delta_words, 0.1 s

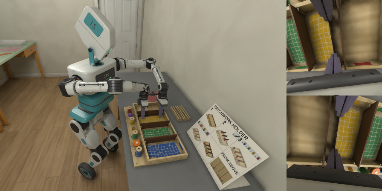R 51 779 905, 3 99 -14, 22 -14 -97, 2. L 197 780 937, 3 99 -13, -21 13 97, 2. Base. Camera 803, 4 53 84, 100 -7 0

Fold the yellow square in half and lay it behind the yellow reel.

R left 1 down 5 away 2 tipaway 0 L down 4 away 2 tipaway 0 close 1 B500500500
